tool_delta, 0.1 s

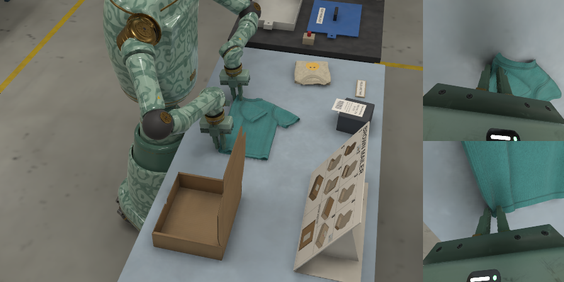R 14 1342 1499, 14 99 -4, 96 -15 -25, 14. L 86 1345 1790, 14 99 -4, 96 -14 -25, 15. Base. Camera 1366, -1 66 75, 100 1 0

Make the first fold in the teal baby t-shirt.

R499498499500500500508 L499498499499499500507 B500500500
